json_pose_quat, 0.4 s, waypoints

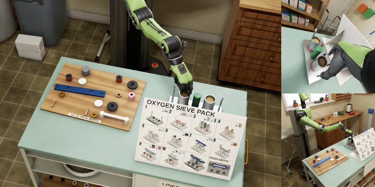R 730 -62 154, 0 -2 -100, 97 25 0, 50, tips 16 2 124, 15 92 126, 6 44 75, -10 40 66. Base. Camera 1705 -696 1500, -58 25 -78, 35 94 4
{"arm": {"position": [0.730, -0.062, 0.154], "rotation": [0.008, 0.614, 0.789, -0.007], "gripper": 0.050, "thumb": [0.016, 0.002, 0.124], "index": [0.015, 0.092, 0.126], "middle": [0.006, 0.044, 0.075], "ring": [-0.010, 0.040, 0.066]}, "base": [0.000, 0.000, 0.000]}

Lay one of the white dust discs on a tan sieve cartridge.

{"arm": {"position": [0.675, -0.134, 0.136], "rotation": [0.009, 0.676, 0.737, -0.005], "gripper": 0.033, "thumb": [0.015, 0.013, 0.117], "index": [0.015, 0.082, 0.119], "middle": [0.006, 0.044, 0.074], "ring": [-0.010, 0.040, 0.065]}}
